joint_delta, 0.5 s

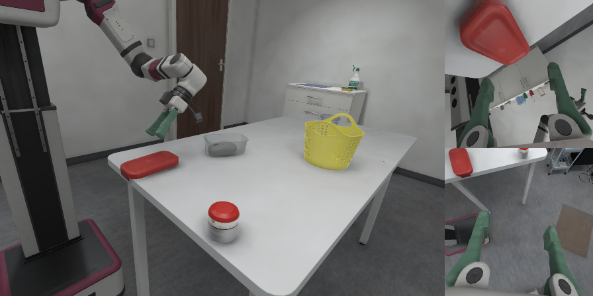R joints 32 30 83 68 -91 139, 550 -241 982, 26 63 -74, 85 -50 -13, 100. L joints 10 31 90 74 -95 79, 394 261 863, 0 -67 -74, 94 -25 22, 100. Torso joints 840. Camera 1004 -80 1082, -65 67 -36, 70 71 7

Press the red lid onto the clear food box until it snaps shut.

R501500499500500499500 L497474479513510665500
